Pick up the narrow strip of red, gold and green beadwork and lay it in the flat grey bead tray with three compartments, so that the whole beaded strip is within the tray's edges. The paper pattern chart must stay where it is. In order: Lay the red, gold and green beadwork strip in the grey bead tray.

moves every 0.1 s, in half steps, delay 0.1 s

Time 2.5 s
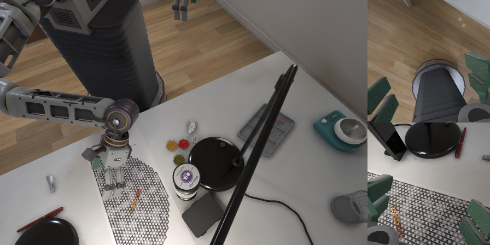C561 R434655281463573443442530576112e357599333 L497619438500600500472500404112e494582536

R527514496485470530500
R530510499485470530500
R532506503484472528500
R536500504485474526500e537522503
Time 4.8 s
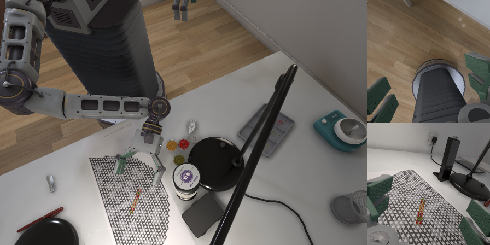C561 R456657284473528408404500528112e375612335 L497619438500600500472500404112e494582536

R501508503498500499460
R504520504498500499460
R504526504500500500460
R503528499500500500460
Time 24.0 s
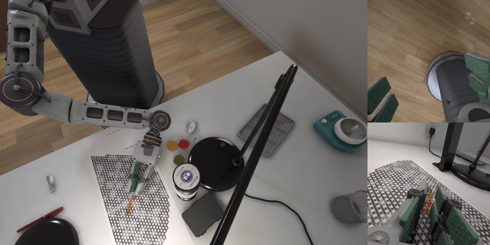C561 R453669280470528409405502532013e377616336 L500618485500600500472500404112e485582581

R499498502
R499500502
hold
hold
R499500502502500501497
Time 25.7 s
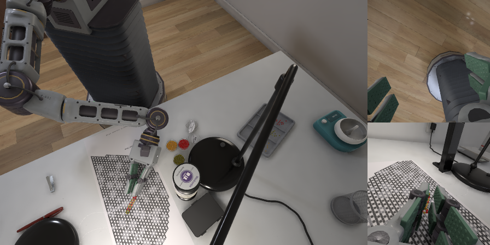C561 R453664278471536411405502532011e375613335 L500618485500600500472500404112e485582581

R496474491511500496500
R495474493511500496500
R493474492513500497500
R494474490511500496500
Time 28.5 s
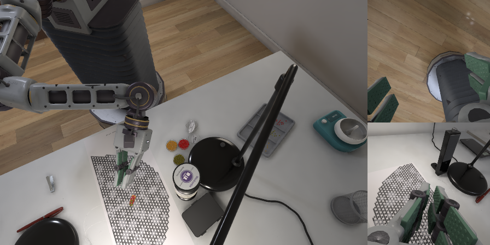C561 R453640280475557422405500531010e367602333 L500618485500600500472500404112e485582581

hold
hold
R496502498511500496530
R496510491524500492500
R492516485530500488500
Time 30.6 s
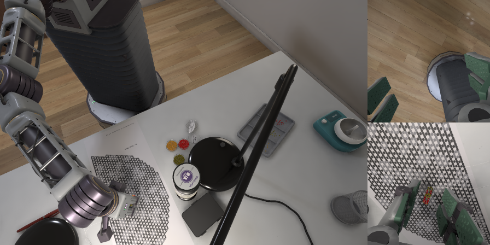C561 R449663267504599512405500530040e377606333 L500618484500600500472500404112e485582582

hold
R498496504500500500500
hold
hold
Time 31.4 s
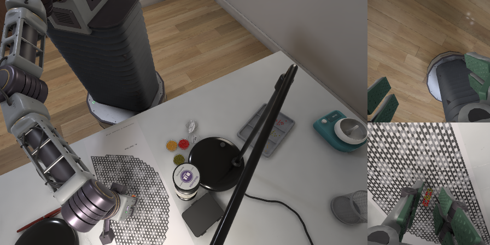C561 R449664267501599513404497529021e380606334 L500618485500600500472500404112e485582582

R500518504492496512500
R500520504494496508500
R498518504497498505500
R496514503
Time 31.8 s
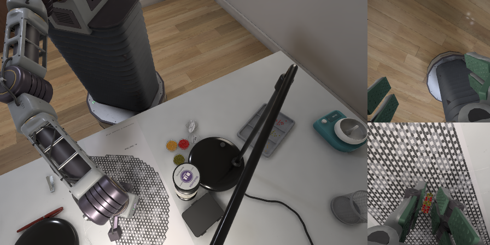C561 R450669267494599508404492527021e383608335 L500618485500600500472500404112e485582582

R496506503
R498500504498500499500
hold
hold
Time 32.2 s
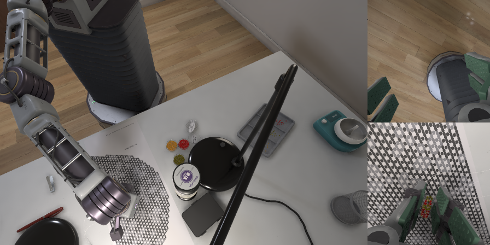C561 R450671267493599507404491527021e383609335 L500618484500600500472500404112e485582582

R498494504500500500492
hold
hold
hold
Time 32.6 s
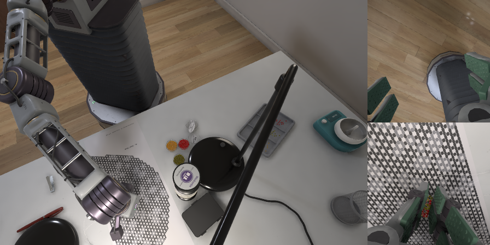C561 R450671267493599508404491527013e383608335 L500618485500600500472500404112e485582582

R497496501500500500497
hold
R498496504
hold
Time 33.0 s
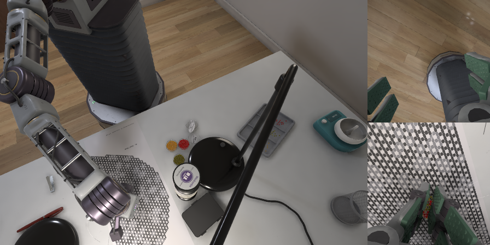C561 R449671267493599508404491527010e384608335 L500618485500600500472500404112e485582582

hold
hold
hold
hold
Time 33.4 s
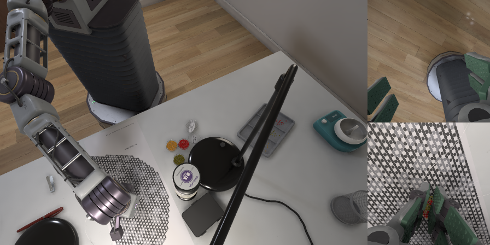C561 R450671267493599508404491527010e383608335 L500618485500600500472500404112e485582582

hold
hold
hold
hold
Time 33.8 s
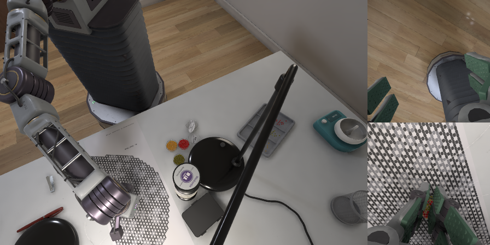C561 R449671267493599508404491527010e383608335 L500618485500600500472500404112e485582582

R496496503498502495506
R494496504496504491500
R490494506496508489500
R494494508496508489500
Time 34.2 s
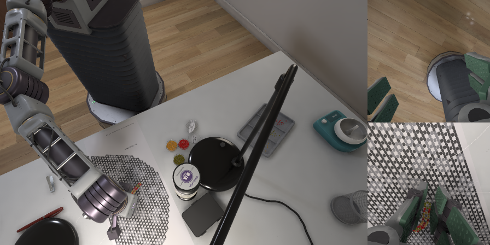C561 R449671267497600506405496530016e380608334 L500618484500600500472500404112e485582582

R495494506499506493500
hold
hold
hold
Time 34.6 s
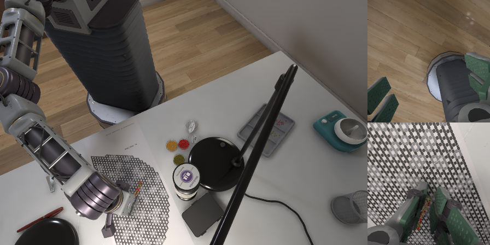C561 R448670268502600505406500533016e374608334 L500618485500600500472500404112e485582582

hold
hold
hold
hold
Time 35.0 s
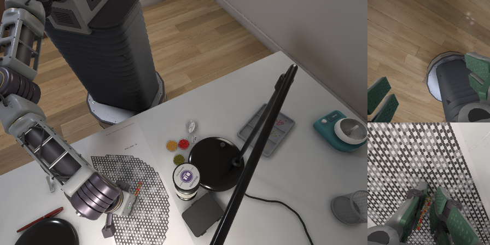C561 R448670268502600505406500533016e374608334 L500618485500600500472500404112e485582582

R501484507489498504500
R503472513477498506500
R501466516470498510500
R502468519468498511500
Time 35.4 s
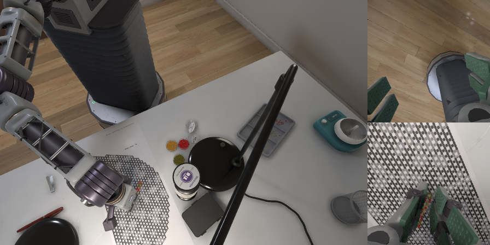C561 R449667269498600494405500532016e370606333 L500618484500600500472500404112e485582582

R505472521465498512500
R507476521465498512500
R507480521463498511500
R507484521463498511500
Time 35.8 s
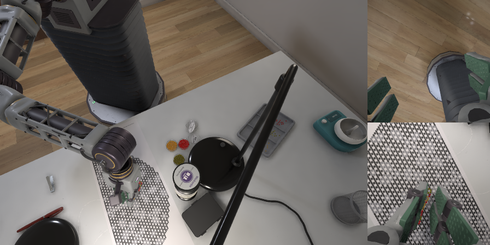C561 R451662273490594469405500530016e365602333 L500618485500600500472500404112e485582581

R505488521463498511500
R506492523463500511500
R508492524463500511500
R508494524465498512500e520512501
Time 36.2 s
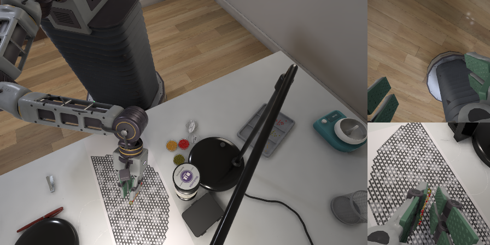C561 R452660278484581444404501529016e364603333 L500618485500600500472500404112e485582581

R508496524463500511500
R506498523463500511500
R506504523463498511500
R507506521463500511500
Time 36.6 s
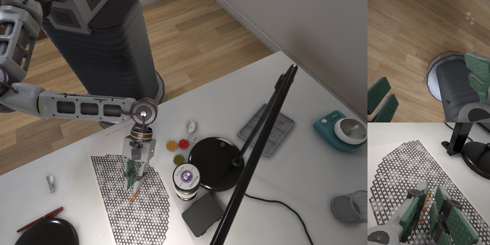C561 R454660282479562424404501528016e367606333 L500618485500600500472500404112e485582581

R506510519466500510500
R505512516469500509500
R502514514474500507500
R501516512477500506500
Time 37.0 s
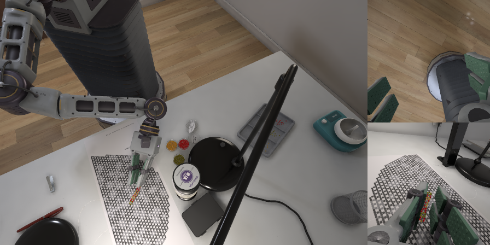C561 R455663286475540412404502528016e372612334 L500618485500600500472500404112e485582581

R499516506479500505500
R500516504485500504500
hold
R499500502
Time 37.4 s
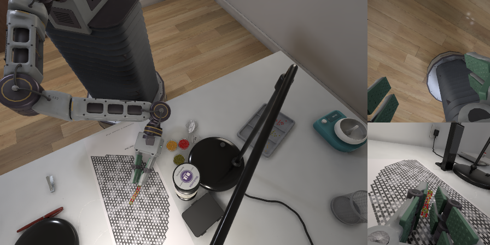C561 R456668287474528408404502527016e376616336 L500618485500600500472500404112e485582581

hold
hold
R498496504500508500500
R500498504500514500500
R503498504500516500500
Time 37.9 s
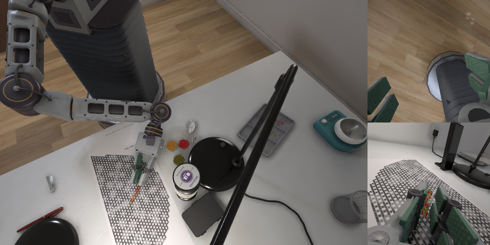C561 R455668287472528408405502530016e377617336 L500618485500600500472500404112e485582581

R501498503499514502500
R500498504500512500500
R500500504500510500500
R498498504
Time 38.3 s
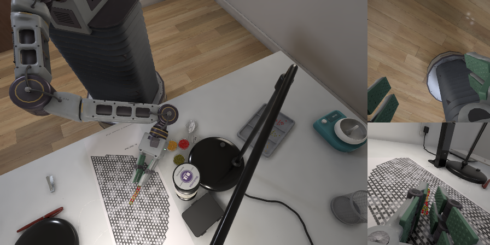C561 R456669287462528412408501540016e383620338 L500618484500600500472500404112e485582581

hold
hold
hold
R497498501498500499500
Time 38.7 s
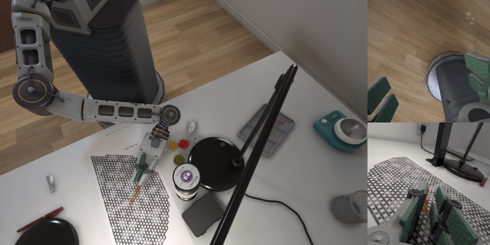C561 R456669287460528413409501542016e384621339 L500618485500600500472500404112e485582581

hold
hold
R499496502500500500497
hold
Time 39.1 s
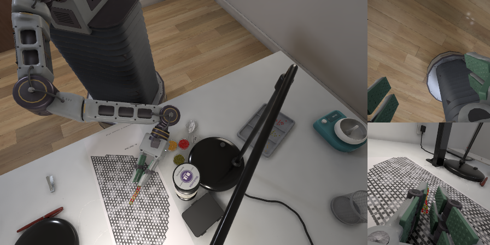C561 R456669287460527412409502542016e384621339 L500618485500600500472500404112e485582581

hold
R498498504
R498500504
hold
R499500502500500500497
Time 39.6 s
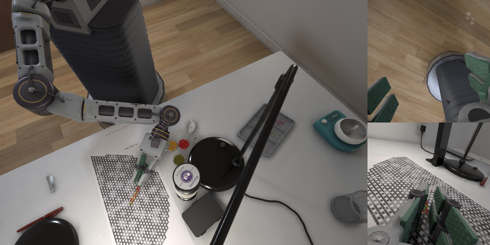C561 R456669287460527412409502542013e384621339 L500618485500600500472500404112e485582581

hold
hold
hold
hold
hold
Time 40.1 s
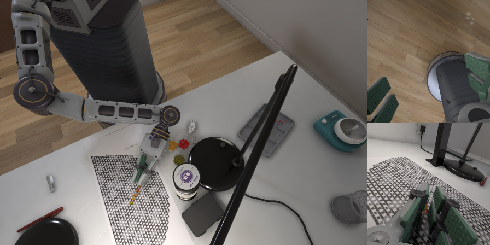C561 R456669287460527412409502542011e384621339 L500618485500600500472500404112e485582581

R499492502506500496500
R498482499510500494500
R496476496515500492500
R493474492522500491500
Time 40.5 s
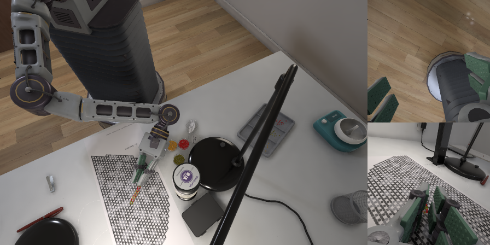C561 R456668287461533414409502542011e383620338 L500618484500600500472500404112e485582581

R493476492526500488500
R494476490526500488500
R492476489524500487500
R492476489524500487500
